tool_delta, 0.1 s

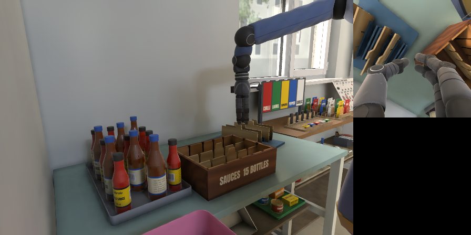R 294 220 942, 3 100 -6, -30 -5 -95, 14, tips 0 -19 176, 15 17 178, -15 17 178. Base. Camera 387, -1 21 98, 100 4 0

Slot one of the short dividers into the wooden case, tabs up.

R493468495502498519501t500500500i500500500m500501500
